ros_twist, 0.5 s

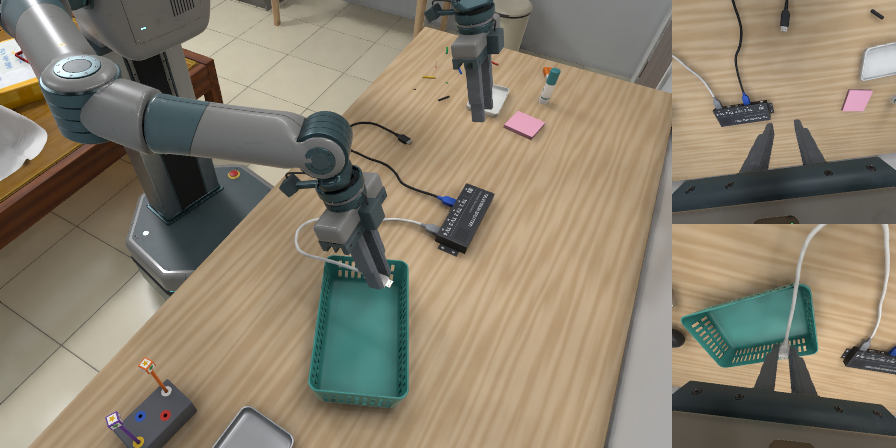R 881 -151 111, 36 10 -93, -24 97 1, 19. L 810 264 180, 30 6 -95, -20 98 0, 38. Camera 1123 -517 758, -43 47 -77, 74 67 0

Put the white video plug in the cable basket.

right_twist: {linear: {x: 0.004, y: -0.003, z: -0.016}, angular: {x: -0.01, y: 0.01, z: -0.01}}
right_gripper: {position: 0.000}
left_twist: {linear: {x: 0.000, y: -0.001, z: 0.000}, angular: {x: 0.00, y: 0.00, z: 0.00}}
left_gripper: {position: 0.038}
